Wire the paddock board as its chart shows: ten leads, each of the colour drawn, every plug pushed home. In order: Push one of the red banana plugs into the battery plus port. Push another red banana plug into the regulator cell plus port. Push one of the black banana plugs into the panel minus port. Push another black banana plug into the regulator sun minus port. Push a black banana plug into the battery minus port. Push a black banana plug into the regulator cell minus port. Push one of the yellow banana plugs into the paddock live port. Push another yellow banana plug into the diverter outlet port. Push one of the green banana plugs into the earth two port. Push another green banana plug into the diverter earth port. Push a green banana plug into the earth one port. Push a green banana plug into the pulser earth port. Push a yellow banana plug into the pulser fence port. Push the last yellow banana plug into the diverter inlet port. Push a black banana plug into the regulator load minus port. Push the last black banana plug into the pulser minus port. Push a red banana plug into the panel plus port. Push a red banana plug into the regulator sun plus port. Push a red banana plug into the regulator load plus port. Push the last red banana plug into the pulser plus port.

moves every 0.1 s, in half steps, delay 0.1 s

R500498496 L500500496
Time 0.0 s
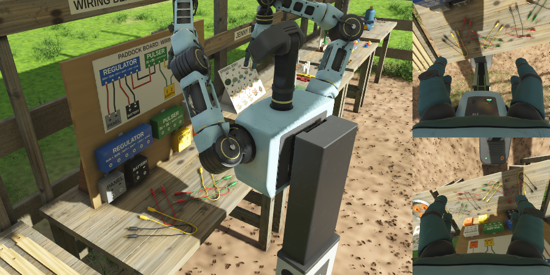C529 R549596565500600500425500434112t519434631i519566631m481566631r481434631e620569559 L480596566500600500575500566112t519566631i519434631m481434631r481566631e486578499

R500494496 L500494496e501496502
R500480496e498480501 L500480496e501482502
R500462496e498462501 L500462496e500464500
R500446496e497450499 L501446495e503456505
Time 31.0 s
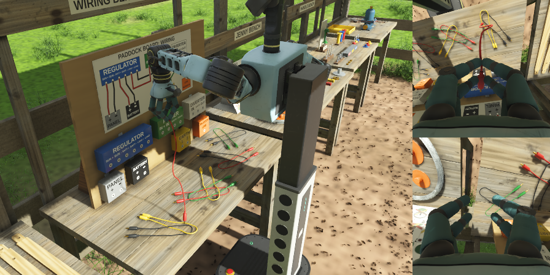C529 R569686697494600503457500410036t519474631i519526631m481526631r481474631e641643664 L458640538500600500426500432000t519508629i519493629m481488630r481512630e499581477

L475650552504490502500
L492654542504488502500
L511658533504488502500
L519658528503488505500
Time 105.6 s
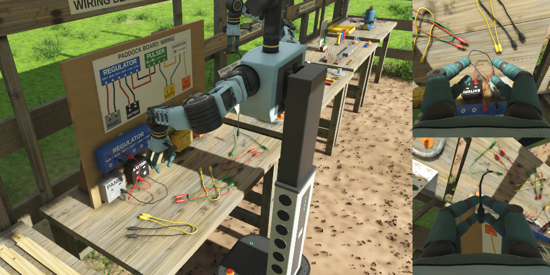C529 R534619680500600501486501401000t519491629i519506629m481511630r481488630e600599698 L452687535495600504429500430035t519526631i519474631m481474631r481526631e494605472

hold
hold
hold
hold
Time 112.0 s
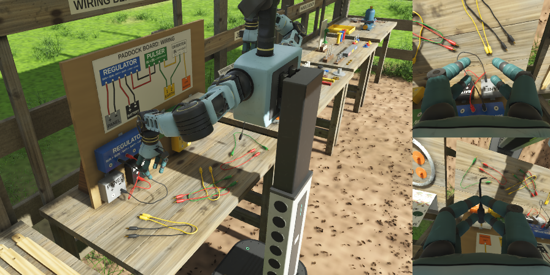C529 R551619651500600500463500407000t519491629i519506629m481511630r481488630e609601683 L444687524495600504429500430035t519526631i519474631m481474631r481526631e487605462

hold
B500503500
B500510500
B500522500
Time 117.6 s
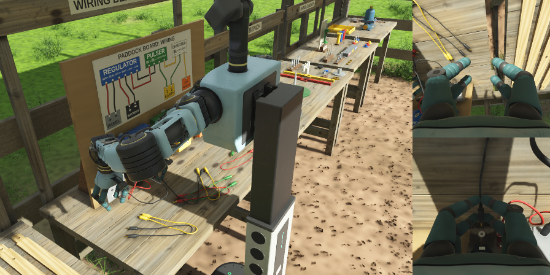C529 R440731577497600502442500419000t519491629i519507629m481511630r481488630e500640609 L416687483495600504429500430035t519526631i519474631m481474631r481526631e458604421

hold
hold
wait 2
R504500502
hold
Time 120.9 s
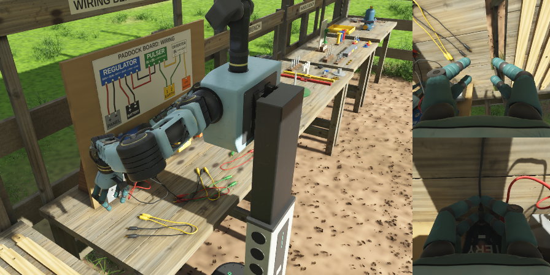C529 R433731582496600503440500420000t519491629i519506629m481511630r481489630e498641604 L416687483495600504429500430035t519526631i519474631m481474631r481526631e458605421

R487498513
hold
hold
hold
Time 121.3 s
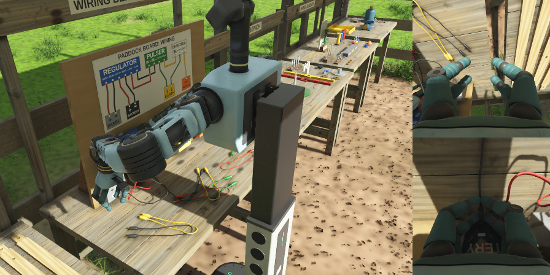C529 R432731582496600503440500420000t519491629i519506629m481511630r481489630e498641603 L416687483495600505429500430035t519526631i519474631m481474631r481526631e458605421

hold
R502498503m500467479r500533479
R509498499t500513493i500479487m500475486r500525486
R510496497t500500499i500497497m500493496r500507496
R511492496t500490502i500511502m500506501r500494501
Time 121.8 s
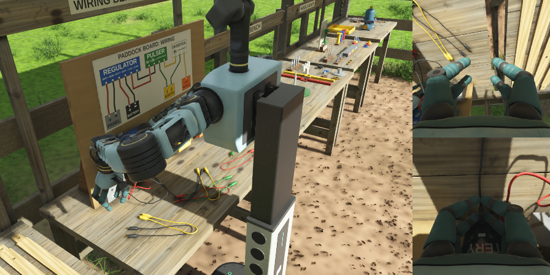C529 R432731582496600503440500420000t519491629i519507629m481512630r481488630e499641605 L416687483495600504429500430035t519526631i519474631m481474631r481526631e458605421

R521478488t500489502i500514502m500508501r500492501
R534464479500502500500t500490502i500515502m500508501r500491501e504476535
R558454468499512498500t500496501i500507501m500505501r500495501
R573454466499520498500i500502500m500502500r500498500
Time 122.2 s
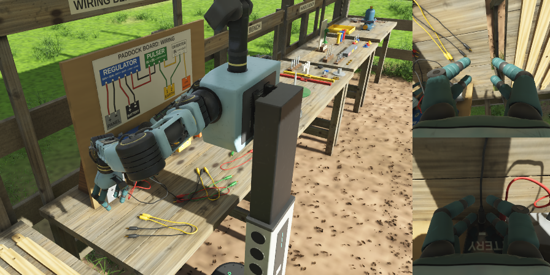C529 R435727580496600503439500420023t519480631i519520631m481519631r481481631e500637611 L416687483495600504429500430035t519526631i519474631m481474631r481526631e458604421

R562466475499520498500i500499500
R536482486t500501500m500499500r500501500
hold
hold
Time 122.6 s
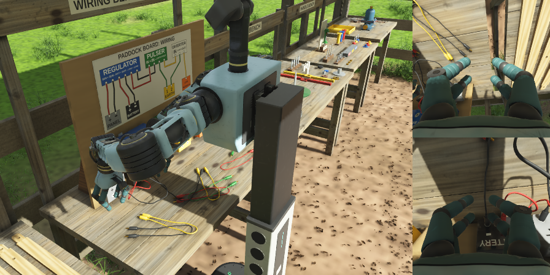C529 R444722576496600504432500427023t519480631i519520631m481520631r481480631e502635616 L416687483495600504429500430035t519526631i519474631m481474631r481526631e458604421

hold
R542488517497522499500t500494500i500506500m500506500r500494500
R581478533496544498500t500493500m500507500r500493500
R609468549496562498500e571480588
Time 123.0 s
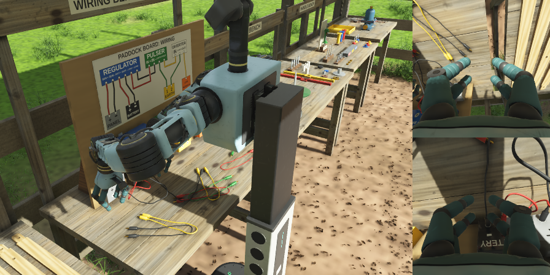C529 R447721577497600503427500431028t519478631i519522631m481522631r481478631e506635621 L415687483495600505429500430035t519526631i519474631m481474631r481526631e458604421

R613468556496572498500e581478585
R612468559496576498500
R610468560496578498500
R609468561498578497500
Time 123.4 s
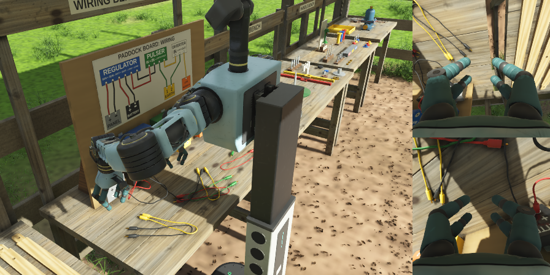C529 R466715587498600501406499467036t519474631i519526631m481526631r481474631e521631636 L416687483495600504429500430035t519526631i519474631m481474631r481526631e458604421

R610468563498574497500
R603470560496564498500
R597474556497554499500
R581478545499540498500e586474523
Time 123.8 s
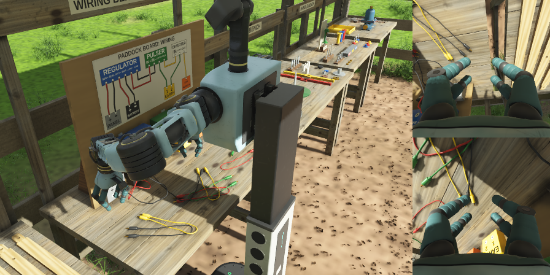C529 R483710597499600500400499508036t519474631i519526631m481526631r481474631e541628645 L416687483495600505429500430035t519526631i519474631m481474631r481526631e458604421

R563484535499528498500
R537490520
R518494510
hold
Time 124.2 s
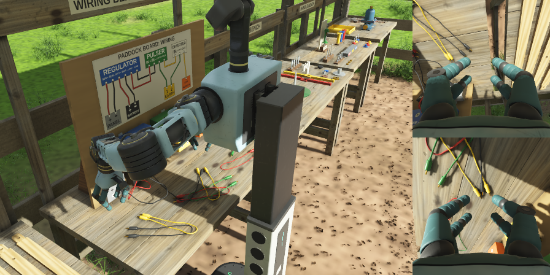C529 R493707603499600499403500523036t519474631i519526631m481526631r481474631e550625647 L416687483495600504429500430035t519526631i519474631m481474631r481526631e458605421

hold
hold
R496514477t500506500i500494500m500494500r500506500
R489530451t500512500i500488500m500488500r500512500
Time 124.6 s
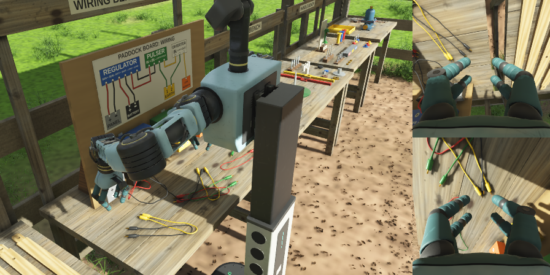C529 R493708603500600499403500523034t519475631i519525631m481525631r481475631e549625647 L416687483495600504429500430035t519526631i519474631m481474631r481526631e458605421

R481550421502496499500t500512500i500488500m500488500r500512500
R475564403502494499500t500505498i500493498m500492498r500508498
R474582402500494500500t500503500i500496500m500496500r500504500
R477598411499494503500t500507498i500491497m500491497r500509497
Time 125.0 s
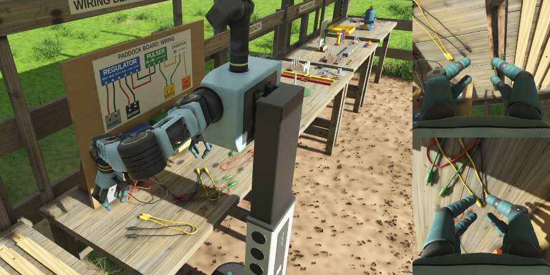C529 R490716590501600500402501521013t519485630i519514630m481514631r481486630e536635641 L416687483495600504429500430035t519526631i519474631m481474631r481526631e458605421

R486608438499496503500t500502501i500499501m500499501r500501501e448564447
R496606465t500505498i500491497m500490497r500510497e466554455
R500590488t500498501i500503501m500503501r500497501
R502570496t500503501i500498501m500497501r500502501
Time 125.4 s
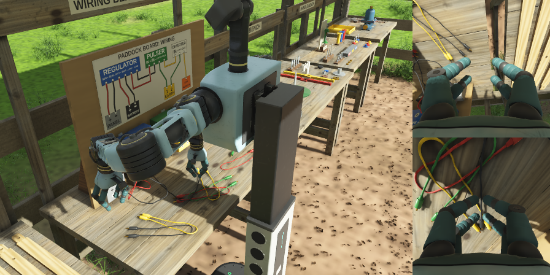C529 R487736580501600500402501519002t519490630i519508629m481508629r481492629e528645632 L416687483495600504429500430035t519526631i519474631m481474631r481526631e458604421

R503544501i500499502r500501502
R503524501t500504500
Rt500505500i500496500m500496500r500504500
Rt500505500i500495500m500495500r500505500
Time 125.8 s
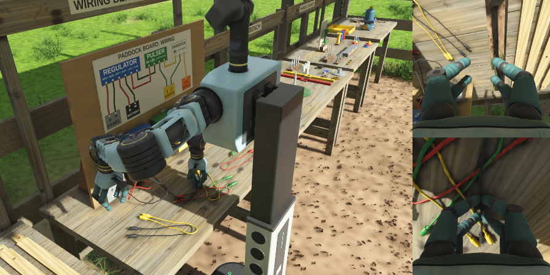C529 R487742580500600500402500519000t519492631i519508631m481508631r481492631e528648630 L416687483495600504429500430035t519526631i519474631m481474631r481526631e458605421

Rt500505500r500506500
R503496501t500507499i500493499m500494499r500507499
R503482501t500504498i500496498m500496498r500504498
R501460502t500511495i500484493m500485493r500515493
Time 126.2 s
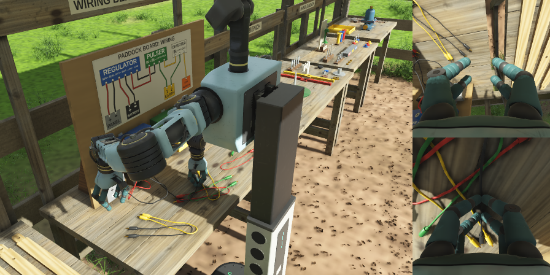C529 R487742580500600500402500519000t518494633i519508633m481507633r481493633e528648631 L416687483495600504429500430035t519526631i519474631m481474631r481526631e458605421

R497432502t500518490i500474485m500474485r500525485
R488414503t500522487i500468479m500468479r500532479
R474420504m500469480e484462516
R464438505
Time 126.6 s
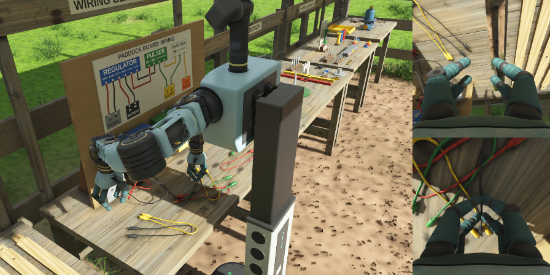C529 R485729580500600500402500519000t518496632i519506632m481505632r481495632e528642634 L416687483495600504429500430035t519526631i519474631m481474631r481526631e458605421

R470462504i500469480
hold
hold
hold
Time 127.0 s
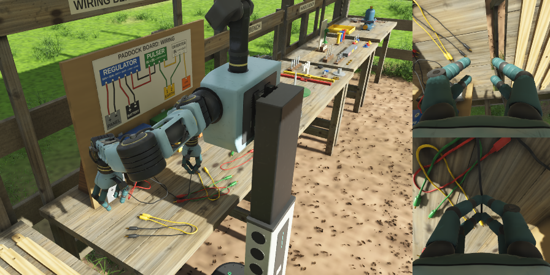C529 R481724580500600500402500519000t518496632i519506632m481505632r481495632e526640635 L416687483495600504429500430035t519526631i519474631m481474631r481526631e458605421

hold
R496480509
R487462522
R467458550
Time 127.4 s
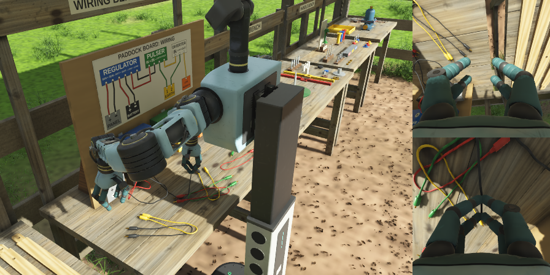C529 R480721582500600500402500519000t518496632i519506632m481505632r481495632e526638636 L416687483495600504429500430035t519526631i519474631m481474631r481526631e458605421

R450474572500498500500
R445524563
R452574533e472526473
R468602489e460548452
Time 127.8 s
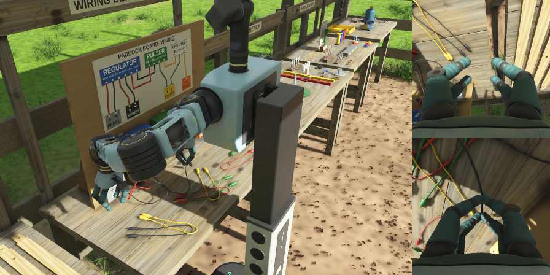C529 R471723592501600500402501519000t518496632i519506632m481505632r481495632e525637635 L416687483495600504429500430035t519526631i519474631m481474631r481526631e458605421

R480600458e459552443
R490582448
R495560452t500520488m500470480r500530480
R499534470t500512492i500479487m500480487r500521487
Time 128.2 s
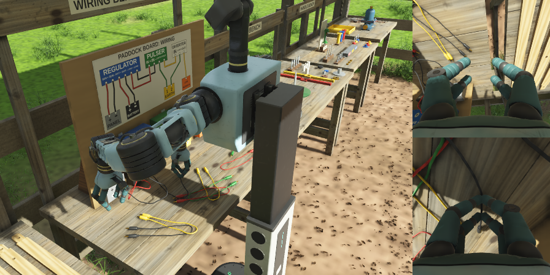C529 R468737586501600500402501518000t518496632i519506632m481505632r481495632e519645626 L416687483495600504429500430035t519526631i519474631m481474631r481526631e458604421

Rt500497498i500498496m500499496r500501496
Rt500486500i500511499m500513499r500487499
Rt500485501i500514500m500514500r500485500
Rt500488501m500513501
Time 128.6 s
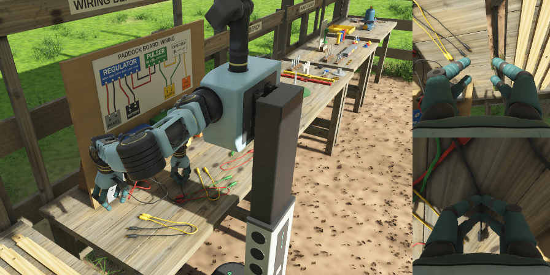C529 R467740583500600500402500518012t518485631i519513631m481514631r481486631e518647625 L416687483495600504429500430035t519526631i519474631m481474631r481526631e458604421

Rt500495500m500506500r500494500
Rt500499500i500502500m500502500
hold
R503498501
R503492501t500495500i500506500m500506500r500494500
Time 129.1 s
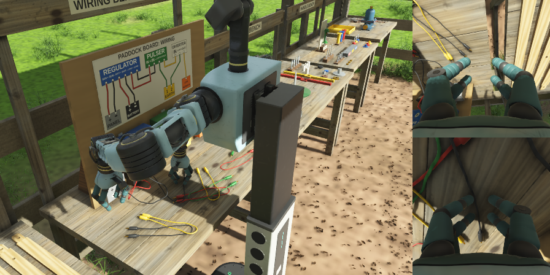C529 R467740583500600500402500518023t518480631i519520631m481520631r481480631e518647625 L416687483495600504429500430035t519526631i519474631m481474631r481526631e458604421

R503476501t500494500
R502458503
R505440516i500503500m500503500r500497500
R508432533
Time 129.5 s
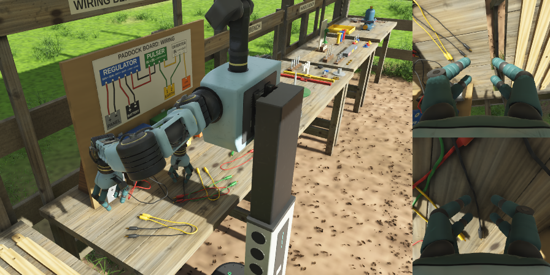C529 R467736583500600500402500518034t518474631i519525631m481525631r481475631e519644628 L416687483495600504429500430035t519526631i519474631m481474631r481526631e458604421

R513446557
R518470573e535466542
R518490573
R515498561
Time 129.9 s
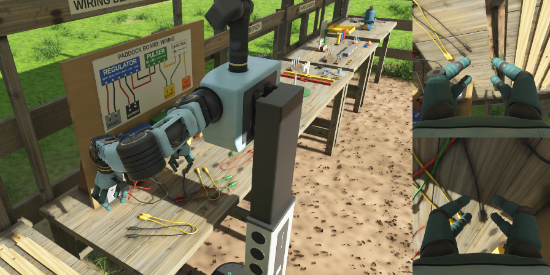C529 R469728593500600500402500518036t518474631i519526631m481526631r481474631e525638635 L416687483495600504429500430035t519526631i519474631m481474631r481526631e458605421

R511500538
hold
hold
hold
